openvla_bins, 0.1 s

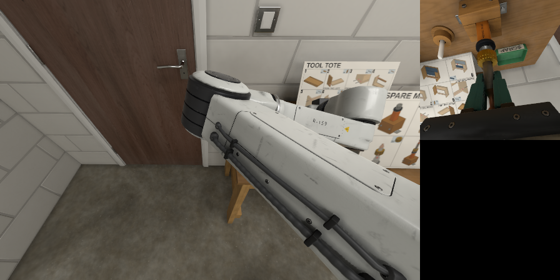R 340 -79 564, 3 -1 100, -100 -3 3, 17. Base. Head -25 50. Camera 557, 0 -64 -77

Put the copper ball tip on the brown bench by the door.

128 126 125 128 128 128 1 128 128 128 128 128
